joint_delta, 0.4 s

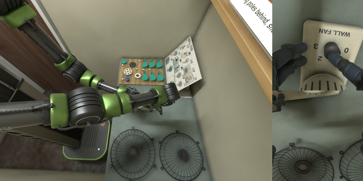R joints -22 54 23 15 -115 24, 615 25 189, 0 0 -100, 100 0 0, 126, tips 0 -75 146, 12 74 147, -12 74 147. L joints -20 13 73 -36 -99 -69, 517 130 65, 2 -3 -100, -5 100 -3, 30, tips 0 24 145, 12 -23 146, -12 -23 146. Torso joints 767. Base. Camera 545 -241 877, -1 51 -86, 100 3 0

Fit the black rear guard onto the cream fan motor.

R499494515501493503500 L477466608575385711498t500500501i500500500m500500500 B500500500
